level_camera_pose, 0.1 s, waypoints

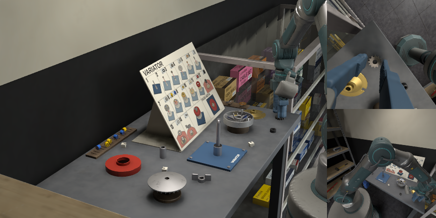R 441 694 1640, 1 100 -10, 9 -10 -99, 37. Base. Camera 719, 0 38 93, 100 1 0
R610674660501600490509490401037 B500500500

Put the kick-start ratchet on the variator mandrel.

R610677659500600491509491401037
